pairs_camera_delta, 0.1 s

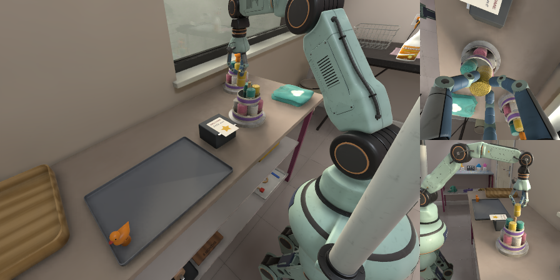R 131 -323 893, 5 77 64, -48 -54 69, 26, tips 0 -29 146, 6 3 143, -24 13 146. Base. Camera 595, -5 -77 -64

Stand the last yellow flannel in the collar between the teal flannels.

position x=+7 y=-7 z=+5 rotation rx=+0.2 ry=+0.1 rz=-0.1 grip=-15 thumb thumb_x=+0 thumb_y=+7 thumb_z=-2 index index_x=-3 index_y=-3 index_z=-2 middle middle_x=+6 middle_y=-6 middle_z=-3
